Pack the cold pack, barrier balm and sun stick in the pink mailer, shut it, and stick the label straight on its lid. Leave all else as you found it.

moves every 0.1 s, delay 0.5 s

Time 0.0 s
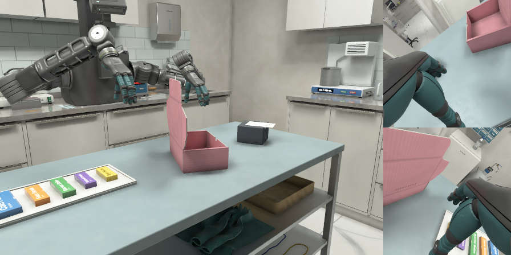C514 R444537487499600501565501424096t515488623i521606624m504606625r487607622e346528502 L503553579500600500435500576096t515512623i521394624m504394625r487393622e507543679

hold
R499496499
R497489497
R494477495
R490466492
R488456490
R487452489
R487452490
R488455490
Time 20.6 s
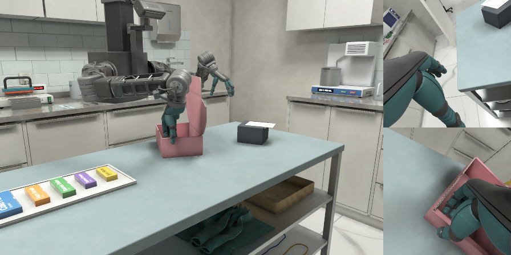C514 R481576498508598480463521591028t515525625i521568625m504568625r488568622e408530518 L541553654500600500411500546096t515512623i521394624m504394625r487393622e508543748

R492491485495520503500e494492498
R492491486495519503500
R492491486495519503500
R491492486495519503500
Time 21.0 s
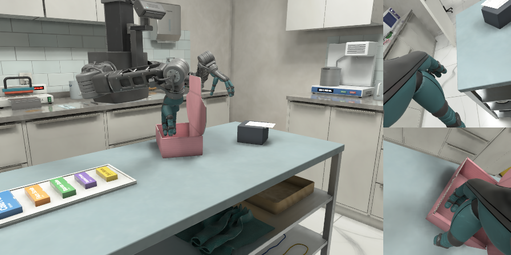C514 R479568495502597475477525594062t515509625i521585625m504585625r488584622e408527517 L541553654500600500411500546096t515512623i521394624m504394625r487393622e508543748

R490492486496520503500
R491493487496520503500
R491493487496519503500
R491494487496519503500
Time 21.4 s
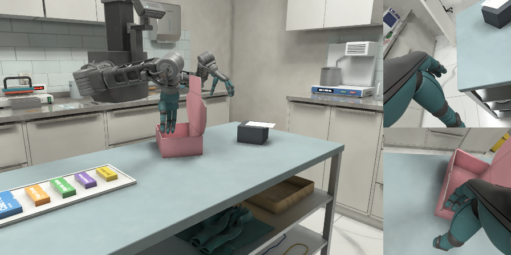C514 R476564489490595469502531595066t515507625i521587625m504587625r488588622e405524517 L541553654500600500411500546096t515512623i521394624m504394625r487393622e508543748

R490495487496520502500
R489495487496520502500
R489495487496519502500
R490496487496519502500
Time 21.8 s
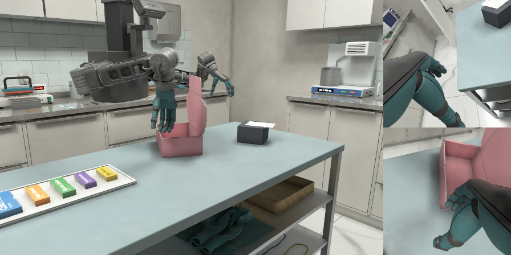C514 R471561483477592468527537589066t515507625i521587625m504587625r488588622e403523516 L541554654500600500411500546096t515512623i521394624m504394625r487393622e508543748

R490497487496520502500
R489497487496520502500
R489497487496518502500e494496499
R493498492498512501500e496494499
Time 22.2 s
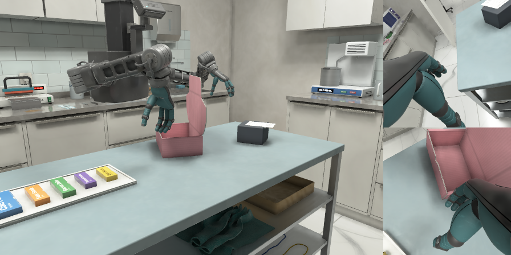C514 R467558478465589471548544576066t515507625i521587625m504587625r488588622e401522516 L541553654500600500411500546096t515512623i521394624m504394625r487393622e508543748

Re497497500
hold
hold
R496500495498507501500
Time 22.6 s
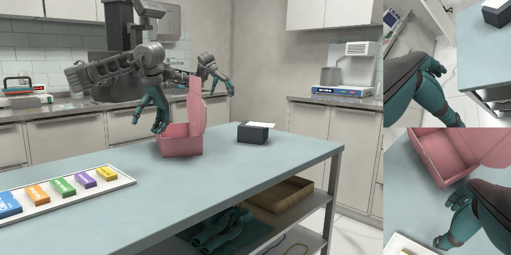C514 R462557473455587477566549557066t515507625i521587625m504587625r488588622e399521515 L541553654500600500411500546096t515512623i521394624m504394625r487393622e508543748

R491499489497515501500
R488499486497520501500
R487499487497520501500
R488500487496520501500
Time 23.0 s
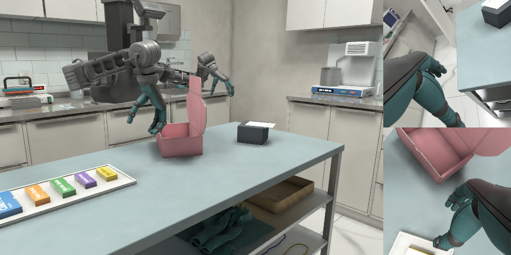C514 R460556471452586481571551549066t515507625i521587625m504587625r488588622e397520515 L541553654500600500411500546096t515512623i521394624m504394625r487393622e508543748

R488500487496520501500
R488500487496520501500
R487500487497520501500
R487501486496520500500
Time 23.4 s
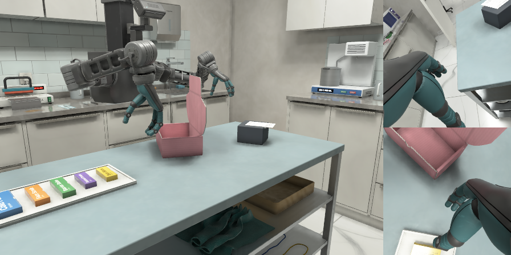C514 R457556467449585486578553535066t515507625i521587625m504587625r488588622e396520515 L541553654500600500411500546096t515512623i521394624m504394625r487393622e508543748

R486502486496520500500
R486503486496519500500
R486503486496519500500
R486503486496520500500
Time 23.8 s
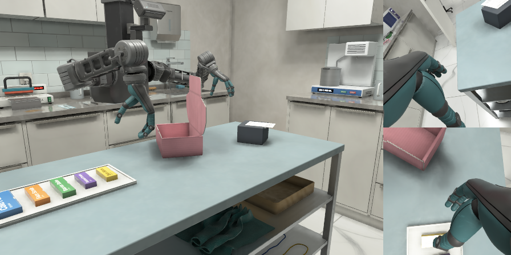C514 R452556463445583497583555509066t515507625i521587625m504587625r488588622e393520514 L541553654500600500411500546096t515512623i521394624m504394625r487393622e508543748

R486503486496520500500
R485503486496520500500
R485503486496519499500
R485504486496519499500e489497501
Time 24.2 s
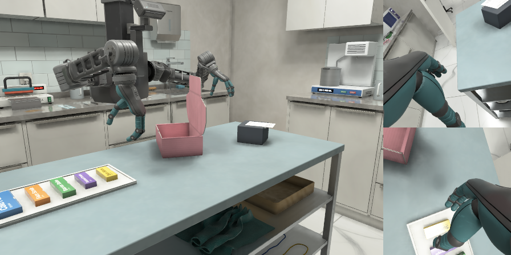C514 R447556457445583508582555482066t515507625i521587625m504587625r488588622e389520514 L541553654500600500411500546096t515512623i521394624m504394625r487393622e508543748

R485504485495520499500e490498500
R484504485495520499500
R484505486495519499500
R483505485495519499500
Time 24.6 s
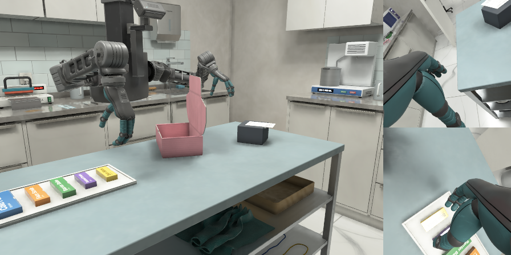C514 R441558452449584519573553457066t515507625i521587625m504587625r488588622e386520514 L542553654500600500411500546096t515512623i521394624m504394625r487393622e508543748

R483505485495519498500
R482505485495519498500
R481506485494520498500
R482506485494520498500
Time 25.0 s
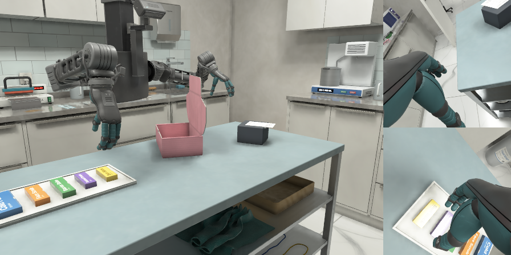C514 R435559446457586526558549435066t515507625i521587625m504587625r488588622e382520514 L541554654500600500411500546096t515512623i521394624m504394625r487393622e508543748

R481506485494519498500
R481506485494519498500
R480506484494519498500
R480506484494519498500
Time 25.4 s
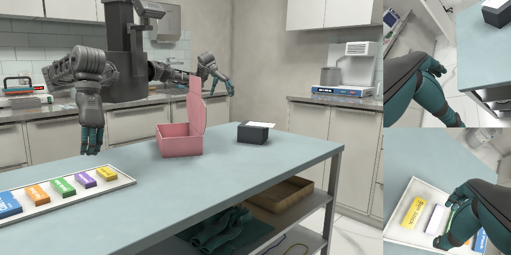C514 R428561440467589531539542419066t515507625i521587625m504587625r488588622e378521514 L542553654500600500411500546096t515512623i521394624m504394625r487393622e508543748

R479506485493518497500
R479506485493518497500
R478506485493519497500
R478507485493519497500
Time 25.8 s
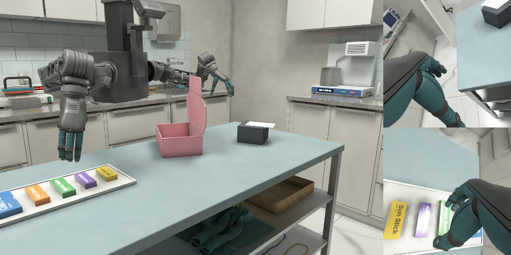C514 R421564434478593531516534407066t515507625i521587625m504587625r488588622e374522515 L542553654500600500411500546096t515512623i521394624m504394625r487393622e508543748

R477507485492518497500
R476506486492518497500
R476506486491518497500
R476506486491518497500
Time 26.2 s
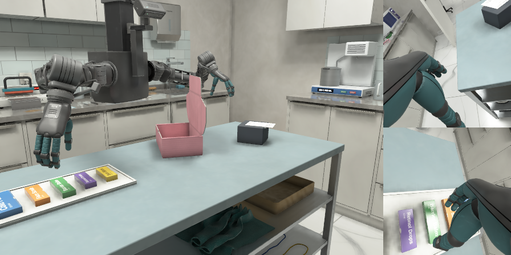C514 R413567428490596526492525404066t515507625i521587625m504587625r488588622e371523515 L542553654500600500411500546096t515512623i521394624m504394625r487393622e508543748

R476507486491518496500
R475507487491518496500
R474506487491518496500
R475506487491517497500
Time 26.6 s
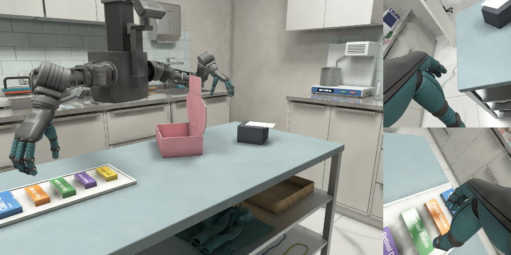C514 R404569421500599517468516407066t515507625i521587625m504587625r488588622e367524516 L541553654500600500411500546096t515512623i521394624m504394625r487393622e508543748

R478506488491515497500
R482504491493512498500
R487503495495508498500
R494501497497504499500
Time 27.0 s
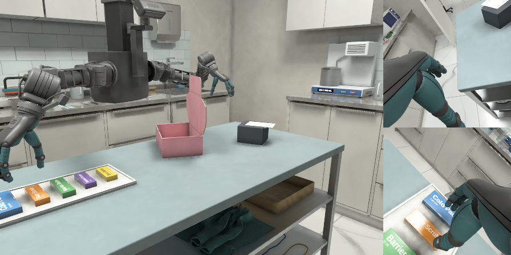C514 R395572415508600503446507416066t515507625i521587625m504587625r488588622e364524517 L542553654500600500411500546096t515512623i521394624m504394625r487393622e508543748

R498501499
hold
hold
R504506495
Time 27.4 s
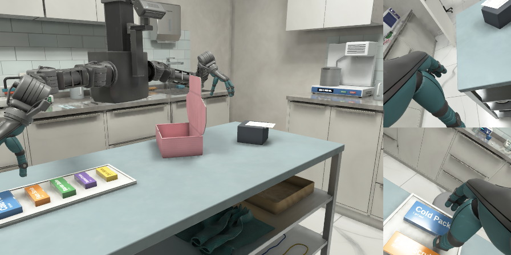C514 R386574410511599490429501429066t515507625i521587625m504587625r488588622e362525517 L541553654500600500411500546096t515512623i521394624m504394625r487393622e508543748

R508514490500499500500r500499500
R511522488500498500500t500505500i500497500m500498500
R509526491t500504500i500496500m500496500r500496500
R505525495i500498500m500499500
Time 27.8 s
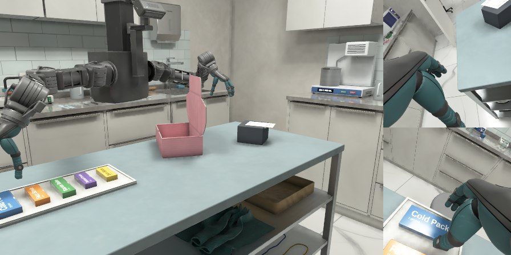C514 R384574409512598487427500432066t515507625i521587625m504587625r488588622e361525517 L542553654500600500411500546096t515512623i521394624m504394625r487393622e508543748

R501519498i500498500m500497500e508503499
R500510499t500504500i500497500m500499500
Rt500499500i501500500
Rt500505500i500497500m500499500r500501500
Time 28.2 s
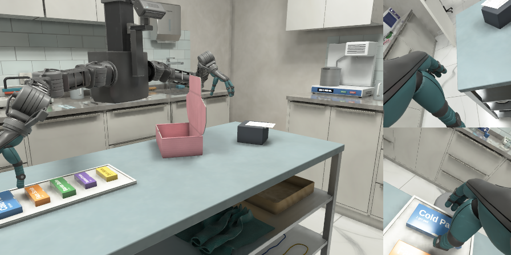C514 R387582405512598487428500431061t515510625i521585625m504586625r488586622e370528515 L542553654500600500411500546096t515512623i521394624m504394625r487393622e508543748

Ri500495500m500495501r500495500
hold
Rt500504500i500495500r500495500
R500502501t500499500i500500499m500495500r500499500
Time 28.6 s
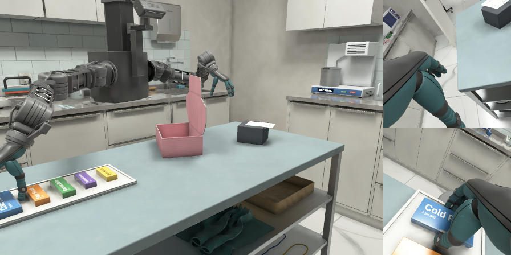C514 R388587404512598487428499431055t515512625i521583625m504582625r488582622e372529515 L542553653500600500411500546096t515512623i521394624m504394625r487393622e508543748

Rt500502500i500499500m500499500
Rt500509499i500496500m500498500r500499500
Rt500515497i500492499m500497499r500498499
Rt500516497m500496499
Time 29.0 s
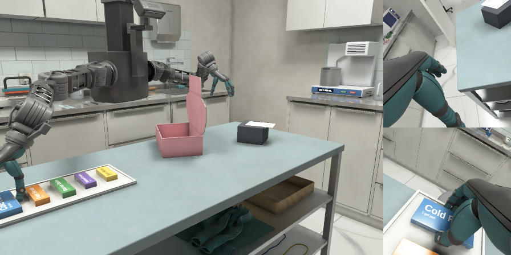C514 R387587404512598487428499431050t515514625i521579626m504579625r488579622e372529515 L541554653500600500411500546096t515512623i521394624m504394625r487393622e508543748

R501501502i500491499m500494499r500497499
R501493502
R503485504501499499500r500498500
R510478514501497500500r500498500
R519476526501494500500
R527481538501492500500
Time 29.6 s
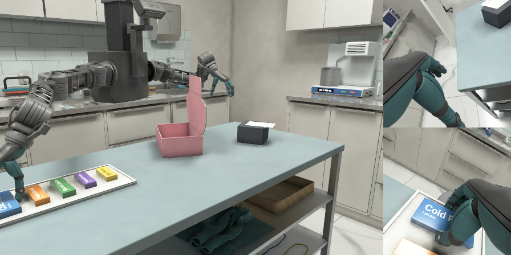C514 R387587404512598487428499431047t515516624i521578625m504578625r488578621e372529515 L541553653500600500411500546096t515512623i521394624m504394625r487393622e508543748

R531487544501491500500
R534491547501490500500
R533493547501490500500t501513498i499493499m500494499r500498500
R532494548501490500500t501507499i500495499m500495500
